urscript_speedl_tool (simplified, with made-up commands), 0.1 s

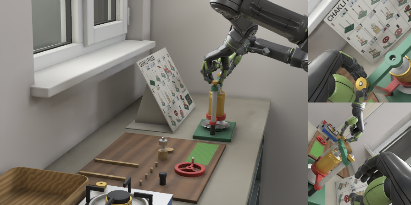R 305 381 2002, -44 80 -41, -36 -58 -73, 30, tips 15 25 124, 21 69 125, 4 70 125, -12 70 122, -28 72 109. L 227 365 1734, 1 100 -1, 88 -1 -47, 19, tips 15 -29 124, 24 -61 125, 7 -64 125, -10 -43 56, -22 -42 51. Base. Camera 588, 1 25 97, 100 -2 0

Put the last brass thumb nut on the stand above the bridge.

right: speedl(in_tool([0.000, 0.000, 0.000, 0.00, 0.00, 0.00]), a=5)
right: rq_move(174)
right: set_thumb([0.000, 0.000, 0.000])
right: set_index([0.000, 0.000, 0.000])
right: set_middle([0.000, 0.000, 0.000])
right: set_ring([0.000, 0.000, 0.000])
right: set_little([0.000, 0.000, 0.000])
left: speedl(in_tool([-0.002, 0.005, 0.011, 0.01, -0.05, 1.83]), a=5)
left: rq_move(244)
left: set_thumb([0.000, 0.000, 0.000])
left: set_index([0.000, 0.000, 0.000])
left: set_middle([0.000, 0.000, 0.000])
left: set_ring([0.000, 0.000, 0.000])
left: set_little([0.000, 0.000, 0.000])
set_base([0.000, 0.000, 0.00])
